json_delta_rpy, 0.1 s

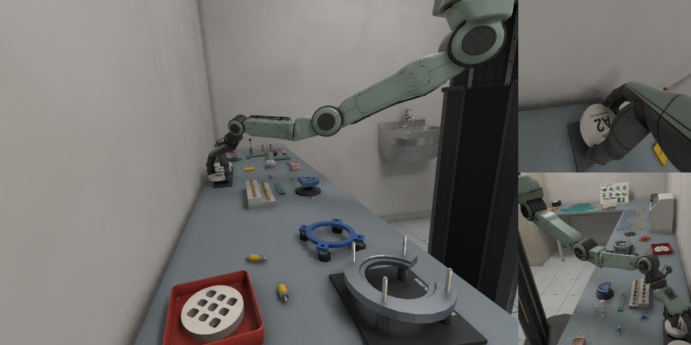R 597 -678 43, 3 -8 -100, 32 -94 9, 91, tips 20 2 149, 31 112 150, 8 112 150, -13 50 70. Camera 929 355 317, -44 -86 -25, -88 48 -8

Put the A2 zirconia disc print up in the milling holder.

{"arm": {"position": {"x": -0.1, "y": 0.1, "z": 6.5}, "grip": 0.66}}
